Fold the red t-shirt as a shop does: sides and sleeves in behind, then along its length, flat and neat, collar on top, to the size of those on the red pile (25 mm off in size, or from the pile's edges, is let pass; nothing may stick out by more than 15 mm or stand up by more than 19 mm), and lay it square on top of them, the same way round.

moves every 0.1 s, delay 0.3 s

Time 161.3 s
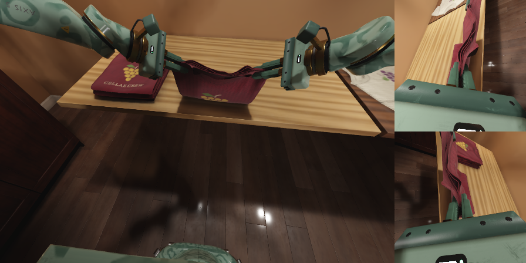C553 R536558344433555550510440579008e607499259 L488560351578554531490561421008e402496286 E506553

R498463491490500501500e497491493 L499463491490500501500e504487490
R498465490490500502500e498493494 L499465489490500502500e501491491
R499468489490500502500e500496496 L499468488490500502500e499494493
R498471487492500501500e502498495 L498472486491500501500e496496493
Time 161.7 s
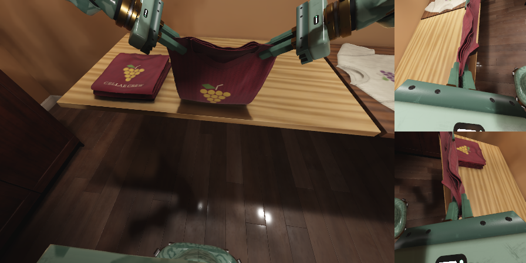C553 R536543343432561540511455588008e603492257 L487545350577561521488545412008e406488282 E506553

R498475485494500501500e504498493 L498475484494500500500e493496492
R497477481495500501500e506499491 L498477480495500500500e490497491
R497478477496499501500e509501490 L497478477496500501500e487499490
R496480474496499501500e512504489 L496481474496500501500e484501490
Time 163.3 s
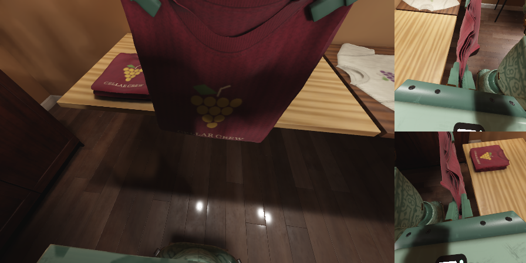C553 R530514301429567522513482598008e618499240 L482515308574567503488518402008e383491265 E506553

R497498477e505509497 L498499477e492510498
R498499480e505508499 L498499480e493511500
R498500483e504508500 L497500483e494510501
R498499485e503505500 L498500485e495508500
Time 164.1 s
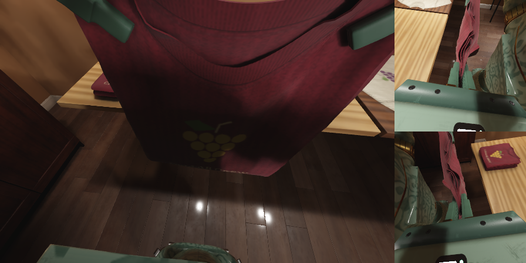C553 R528513280429567520513485598008e624507236 L479515287574567501487515402008e374500262 E506553

hold
L500499499
hold
hold
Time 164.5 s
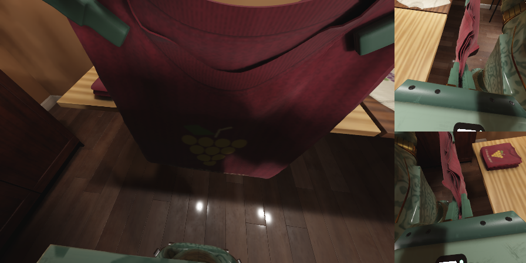C553 R527513278429567520513485598008e624507236 L479514285574567501487515402008e374501262 E506553

R500500500 L500499499
hold
hold
hold
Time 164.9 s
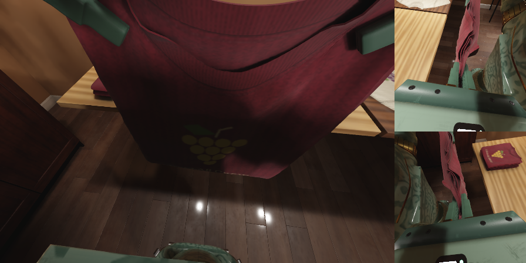C553 R527512278429567520513485598008e624507236 L479514285574567501487515402008e374501262 E506553

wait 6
B502503500
B505506500
B507509500
B509512500
B512515500
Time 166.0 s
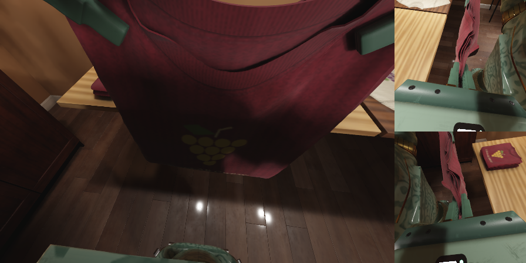C553 R527512278429567520513485598008e623507236 L479514285574567501487515402008e374501263 E506553

B514518500
B517521500
B519524500
B521527500
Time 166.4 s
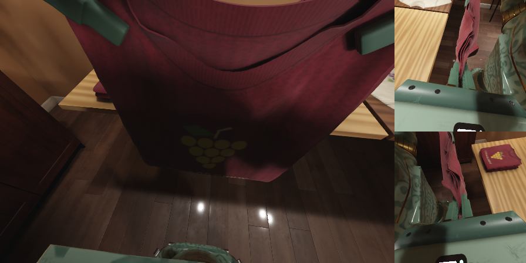C553 R527512278429567520513485598008e624507236 L479514285574567501487515402008e374501263 E506553

B522529500
B524531499
B525533499
B527535500
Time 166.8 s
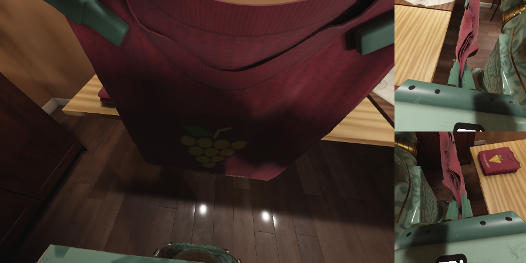C553 R527513278429567520513485598008e624507236 L479514285574567501487515402008e374501262 E506553

B528536500
B529537500
B529538500
B530538500
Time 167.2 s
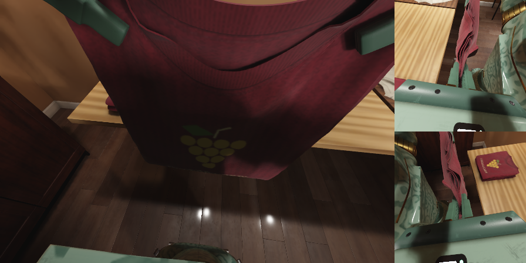C553 R527513278429567520513485598008e624507236 L479514285574567501487515402008e374501262 E506553

B530539500
B530539500
B530539500
B530538500
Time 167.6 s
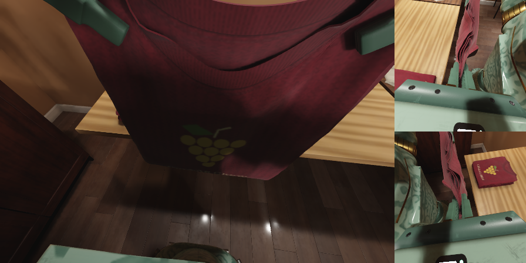C553 R527512278429567520513485598008e624507236 L479514285574567501487515402008e374501262 E506553

B529538499
B528536499
B527535500
B527534500
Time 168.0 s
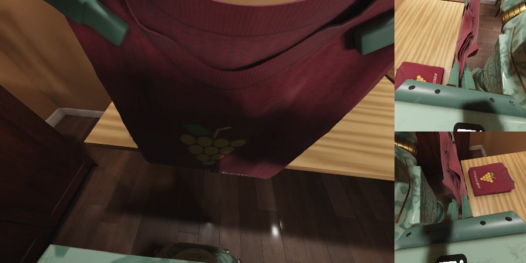C553 R527512278429567520513485598008e624507236 L479514285574567501487515402008e374501262 E506553

B525532500
B523530500
B521528500
B520525500
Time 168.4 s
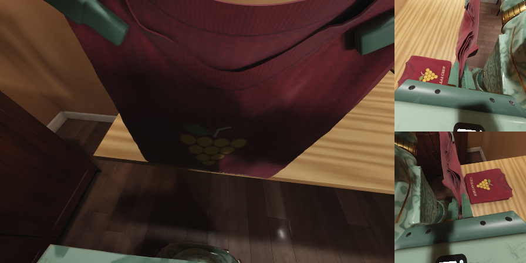C553 R527512278429567520513485598008e624507236 L479514285574567501487515402008e374501262 E506553

B518522500
B515520500
B513517500
B511514500
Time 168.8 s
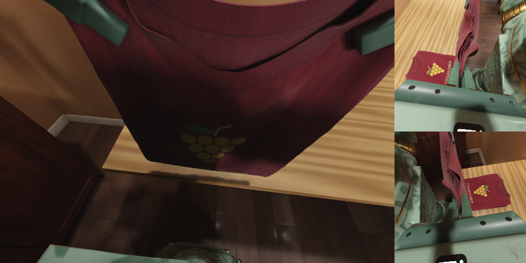C553 R527512278429567520513485598008e624507236 L479514285574567501487515402008e374501262 E506553

B508511500
B506507500
B503504500
hold
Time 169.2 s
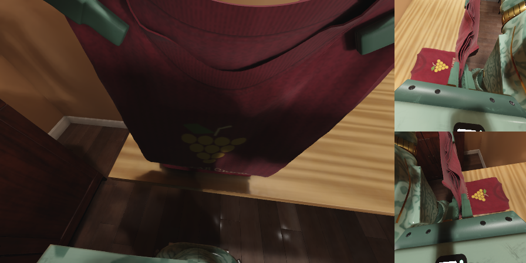C553 R527512278429567520513485598008e624507236 L479514285574567501487515402008e374501262 E506553

hold
hold
hold
hold
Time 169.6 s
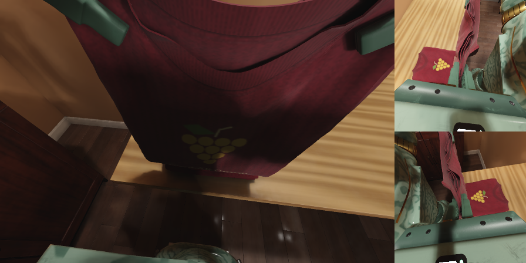C553 R527513278429567520513485598008e624507235 L479514285574567501487515402008e374501262 E506553

hold
hold
hold
hold
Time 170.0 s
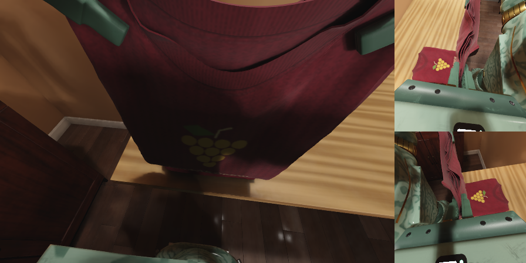C553 R527513278429567520513485598008e624507236 L479514285574567501487515402008e374501262 E506553

hold
hold
hold
hold
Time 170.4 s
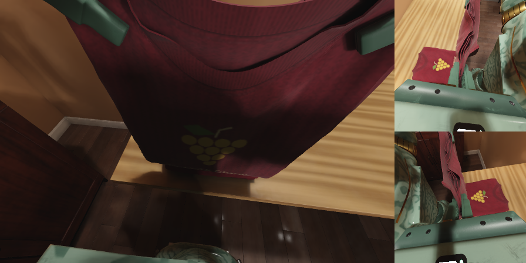C553 R527512278429567520513485598008e624507236 L479514285574567501487515402008e374501262 E506553

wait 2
R500506499498500500500 L500506499498500500500
R500512499496500500500 L499513499496500501500e499510508
R499515499495500501500 L499515500495500501500
R499513500495500501500 L499514501495500501500
R500511502495500501500 L499512502495500500500
R501511505495500500500 L500511505495500500500
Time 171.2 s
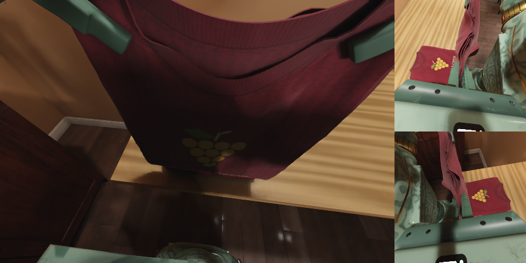C553 R527515278429568518513488598008e624508236 L479517285574568499487512402008e374503264 E506553

R501510511495500500500 L501509511495500501500
R501510514494500501500 L501509514494500501500
R501510515494500501500 L501510515494500501500
R501511514494500501500 L501511515494500501500
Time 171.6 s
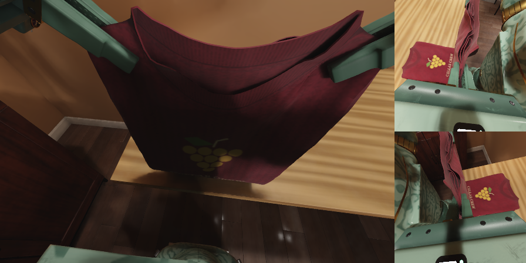C553 R527520279428568513513495599008e625510237 L479522286573568494487505401008e373506266 E506553

R502511515494500501500 L502510516494499501500
R502511516493500501500 L502511516493499501500
R502512517493500500500 L502511517493500501500
R502513518494500500500e496500510 L501512518493500501500
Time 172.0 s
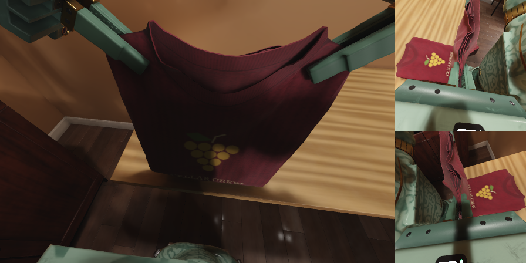C553 R528525285427568507513504599008e624512242 L479527292572568488487496401008e376507270 E506553

R502513518494500501500 L502512518494500501500
R502513518494501501500 L502513518494500500500
R502514519494501501500 L502514519495500500500
R502515520495500500500 L502515519495500501500
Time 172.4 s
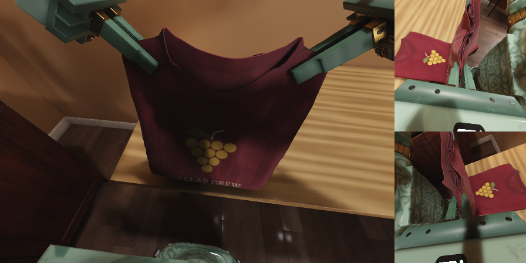C553 R528530293426568500512514598008e622513247 L480532300571568481487486402008e379508275 E506553

R502515519495500500500 L502515519494500501500
R503515519494500501500 L502515519494499501500
R503515518494500501500 L502515519495499501500
R502515518495500500500 L502514518495500501500
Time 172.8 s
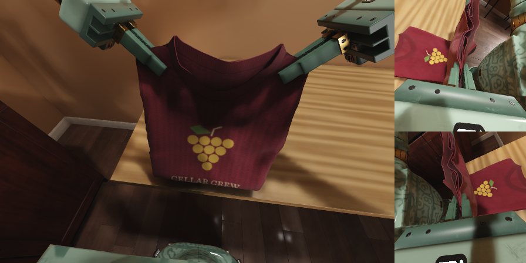C553 R529536301425566494512522597008e619514253 L481538308570567475487478403008e383511281 E506553

R502515517495501500500 L502514517495500500500
R502514516495501501500 L502513516495500500500
R502514515495500501500 L502513516495500501500
R502513515495500500500 L503513515495500501500
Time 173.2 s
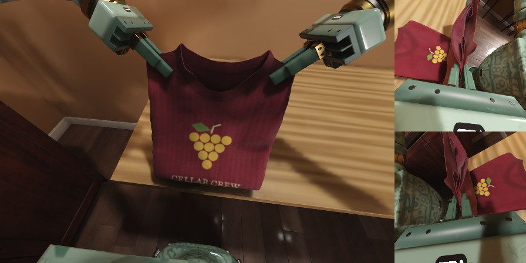C553 R530542309425565488512531594008e616517259 L482544316570565470488469406008e388513287 E506553

R502513515495500500500 L502513515495499501500
R502512513496500500500 L502512513495499500500
R501508507 L501507508
hold
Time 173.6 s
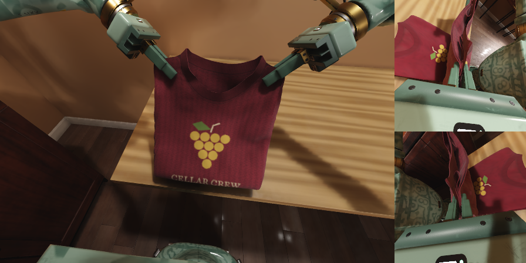C553 R531548316424563484512538592008e613520264 L483550323569563465488462408008e393516292 E506553

hold
hold
hold
hold
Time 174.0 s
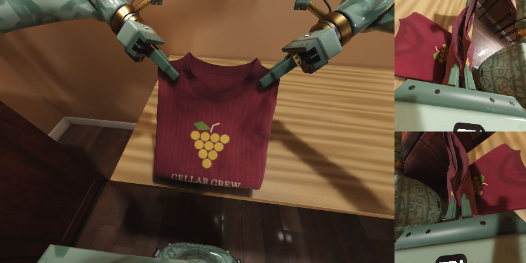C553 R532552320424562481512542590008e611522267 L483554327569562463489458410008e396519294 E506553

hold
hold
hold
hold
hold
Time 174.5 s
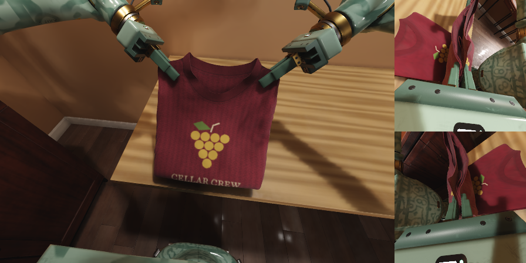C553 R532552320424562481512541590008e611521267 L483554327569562463489458410008e396518294 E506553

L500499498
R500499498 L500499497 B502500500
R499499495e502498497 L499499496 B504500500
R499500494e503498496 L499500494 B506500500
R499500492499500501500e504498495 L499500492 B507500500
R499499490 L499499490e494496495 B509500500
R499499488 L499499488 B511500500
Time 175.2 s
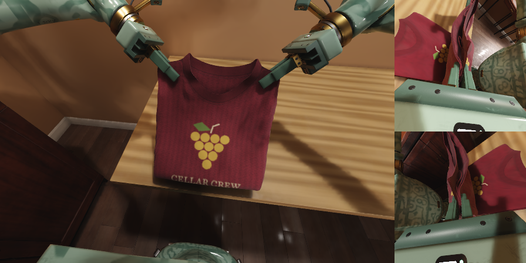C553 R532552319424562481512541590008e611521267 L483554326569562463489458410008e396519293 E506553

R499499486 L498499487 B513500500
R499499485 L498500486 B514500500
R498499485 L498499485 B515500500
R498499484 L498499483 B515500500
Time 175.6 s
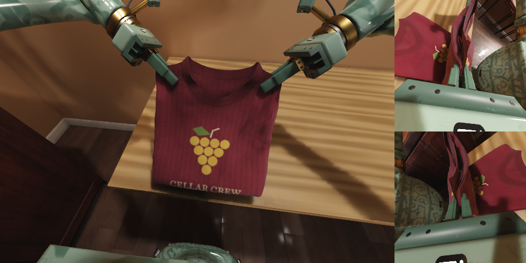C553 R531552314424562481511542590008e613520264 L483554321569562463489459410008e393517291 E506553

R498499483 L498499482 B516500500
R499499482 L498499482 B516500500
R499499482 L498499483 B517500500
R498499482 L498500483 B517500500
